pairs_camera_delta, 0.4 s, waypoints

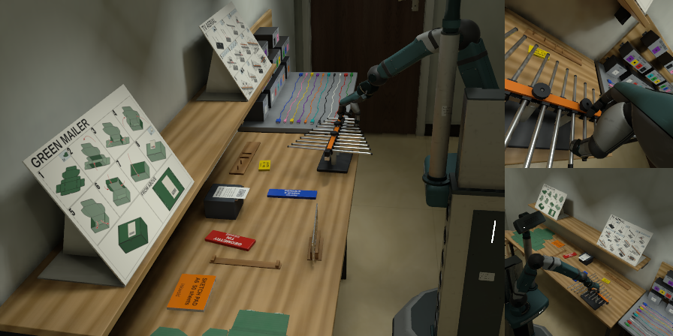R 378 -180 2204, 6 89 46, -72 -27 64, 31, tips 15 15 124, 13 78 125, 6 43 74. Base. Camera 1025, -7 -89 -45

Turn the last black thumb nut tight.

position x=-23 y=+9 z=-12 rotation rx=-0.4 ry=-2.3 rz=-1.5 grip=-1 thumb thumb_x=+0 thumb_y=+0 thumb_z=+0 index index_x=+3 index_y=-1 index_z=+0 middle middle_x=+0 middle_y=+0 middle_z=+0 | base forward=+0 left=+0 turn_left=+0.0
